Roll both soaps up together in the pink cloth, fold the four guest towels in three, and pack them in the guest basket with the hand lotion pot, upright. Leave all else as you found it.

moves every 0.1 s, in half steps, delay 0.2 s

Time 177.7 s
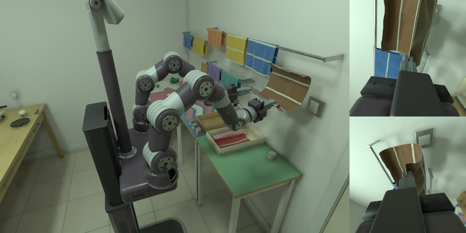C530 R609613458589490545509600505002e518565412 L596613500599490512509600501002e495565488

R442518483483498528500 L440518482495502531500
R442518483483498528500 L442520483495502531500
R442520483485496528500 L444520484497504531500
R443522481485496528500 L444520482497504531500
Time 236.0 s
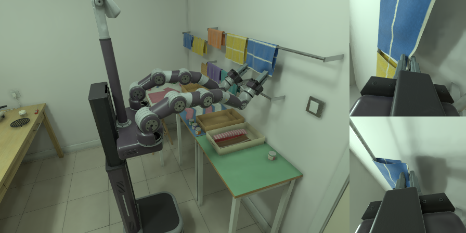C530 R632604534570436532558577527015e532615488 L616602575576436513563577510009e510609557

R496498498500500500497
L496498498500500500497
R495498498500500500497
hold
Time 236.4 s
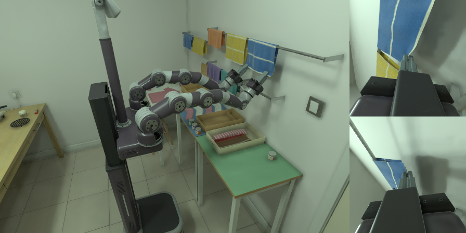C530 R632604534570435532558576527003e532616488 L616602575576436512564577510002e510609557

hold
hold
L496496498500500500505
R496496498500500500505
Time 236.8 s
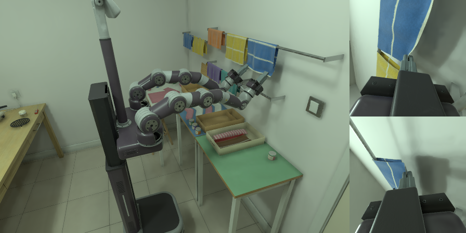C530 R632604534570436532558576527002e532615488 L616602575576436512564577510002e510609557

hold
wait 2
R495498498
R485498495497498501500 L488500497499500502500
R469500491496498505500 L479502493499500506500
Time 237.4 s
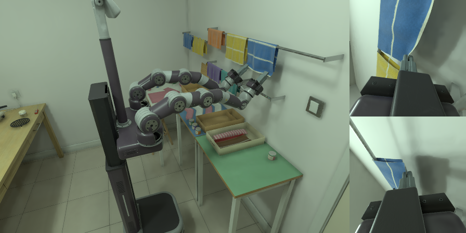C530 R632604534570436532558577527002e532615488 L616602575576436512563577510002e510609557

R453502484495498511500 L464506488499502513500
R441502481493498516500 L450508485498502519500
R435502480489498519500 L443510481497502523500
R435506480489498521500 L443510481497502523500
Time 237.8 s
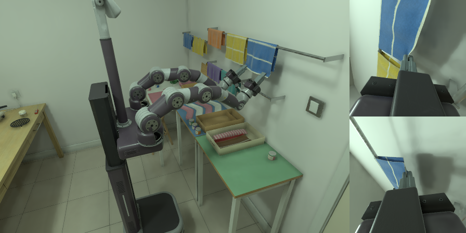C530 R625605531573441535553581526002e527600486 L611604573580441512558581509002e505598556

R438510482488498523500 L443512481496502524500
R440512482488500523500 L442514483497502527500
R438514482487500525500 L440514482496502529500
R437514479488498527500 L438514482496502529500
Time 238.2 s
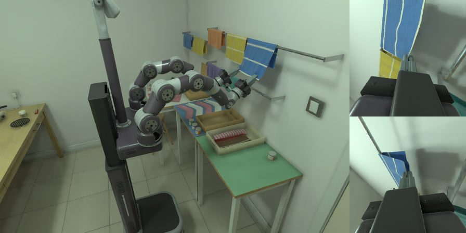C530 R611607527581456540539590519002e516584481 L598607569589457513543590506002e495583554

R437514479488498527500 L437514479496502529500
R439516480486498527500 L437516479497502531500
R442518483485498528500 L439516480497502531500
R442518483485498528500 L440516482495502531500
